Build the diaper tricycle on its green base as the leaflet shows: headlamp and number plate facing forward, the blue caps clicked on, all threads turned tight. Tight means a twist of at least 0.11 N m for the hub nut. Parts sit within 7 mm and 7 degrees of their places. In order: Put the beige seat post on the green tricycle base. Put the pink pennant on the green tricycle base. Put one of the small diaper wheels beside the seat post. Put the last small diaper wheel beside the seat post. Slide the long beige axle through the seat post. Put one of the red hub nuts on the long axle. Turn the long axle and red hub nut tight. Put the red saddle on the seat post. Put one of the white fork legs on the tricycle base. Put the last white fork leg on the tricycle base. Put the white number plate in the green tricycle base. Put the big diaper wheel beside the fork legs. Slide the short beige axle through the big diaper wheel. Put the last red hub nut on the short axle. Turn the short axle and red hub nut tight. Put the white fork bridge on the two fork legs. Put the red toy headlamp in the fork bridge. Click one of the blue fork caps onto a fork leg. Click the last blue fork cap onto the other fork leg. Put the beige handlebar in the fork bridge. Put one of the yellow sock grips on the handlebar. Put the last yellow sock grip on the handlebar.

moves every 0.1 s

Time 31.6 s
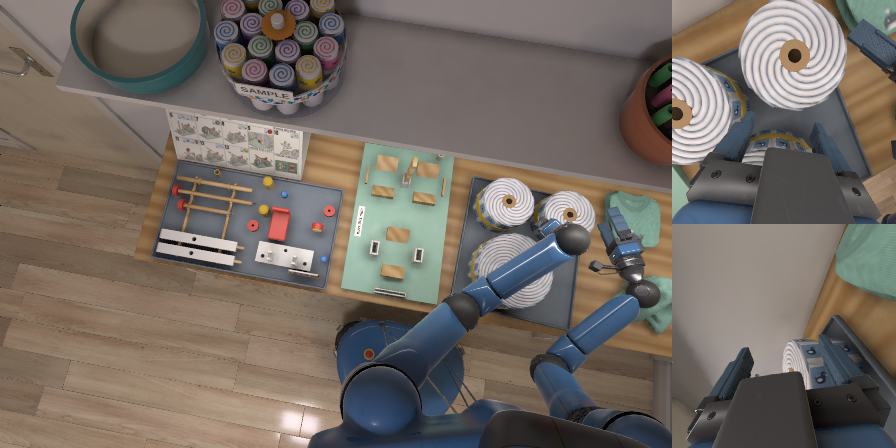C578 R699794320489525596530593479094e648802212 L659800307526594522565500424081e581772252

L500499500
hold
hold
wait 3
L500499500
L501499501
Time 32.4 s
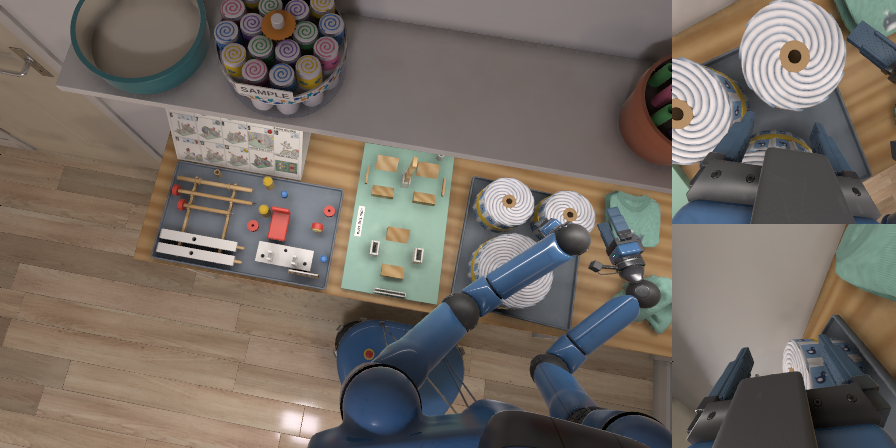C578 R699794320489525596531593479094e648802212 L659800307526594523565500424081e581772252

hold
L500500500
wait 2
R499500504 L501504501
R498502509 L502509502
R497504514 L503514504501501501500
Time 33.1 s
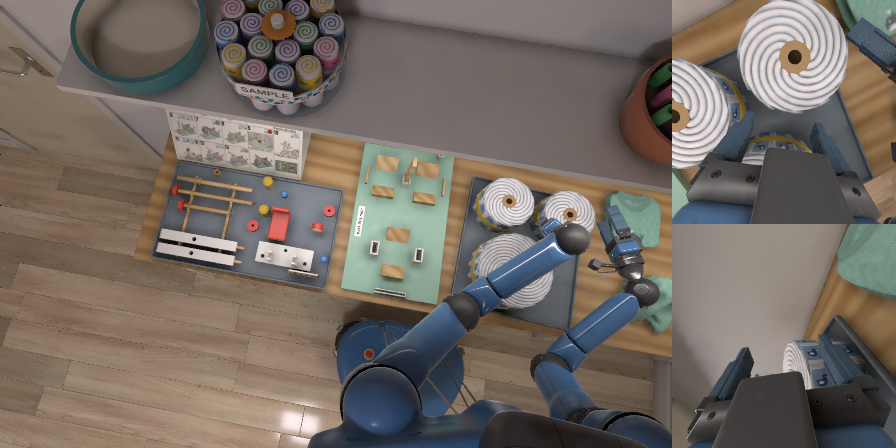C578 R698794322489525596531593479094e649802213 L659802308526594523565500424081e581771252

R497504517500500501500 L504516505
R497503515 L505515504
R497502512 L504512504
R496502507 L503507503
R495500503 L504504503
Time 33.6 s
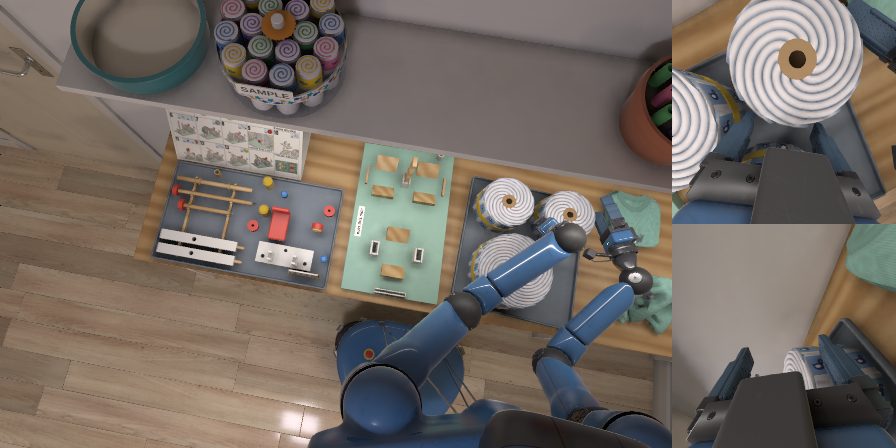C578 R697796329489525596530593479094e650801216 L662809310526594523565501424081e582770253

R493500500 L507501503
R491499498500500500500 L509500503
R490498497 L509497503
R490496498 L509494503
R491494498 L509490503
